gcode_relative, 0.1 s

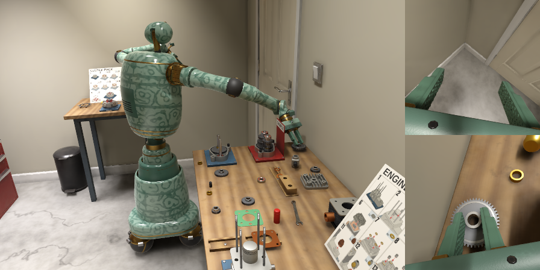R 412 -756 39, -11 -69 -71, -99 17 -1, 23. L 483 412 306, 70 -3 -72, -4 -100 -1, 79. Base. Camera -828 -1664 691, 54 76 -37, 80 -60 -6

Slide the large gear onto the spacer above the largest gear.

T1 G91 G1 X1.3 Y3.8 Z17.7 A0.0 B0.0 C0.0 S0.0
